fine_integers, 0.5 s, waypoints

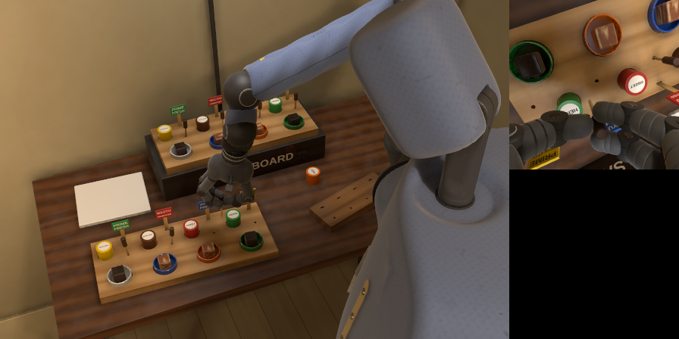R 557 -562 122, 24 -4 -97, 96 18 23, 0, tips 0 -12 158, 15 7 160, -15 7 160. Base. Camera 110 559 1298, 23 -71 -66, -96 -27 -4
55672,-56178,12241,18780,22363,1866,0,0,-1237,15824,1517,742,15975,-1517,742,15975,0,0,0

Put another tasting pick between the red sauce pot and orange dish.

57974,-54959,8880,18944,22278,1816,0,0,-1160,15795,1517,694,15921,-1517,691,15920,7,2,3
